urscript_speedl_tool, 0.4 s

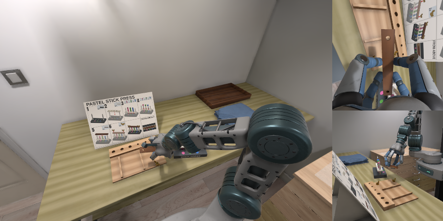R -41 599 445, -30 85 43, 59 -19 79, 39, tips 0 -28 156, 30 0 157, 0 30 157, -29 0 157. Base. Camera 725, 0 61 79, 100 0 0

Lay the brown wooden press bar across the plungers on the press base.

speedl(in_tool([-0.083, 0.201, -0.072, -0.10, -0.37, 0.05]), a=5)
rq_move(216)
set_thumb([0.000, 0.000, 0.000])
set_index([0.000, 0.000, 0.000])
set_middle([0.000, 0.000, 0.000])
set_ring([0.000, 0.000, 0.000])
set_base([0.000, 0.000, 0.000])
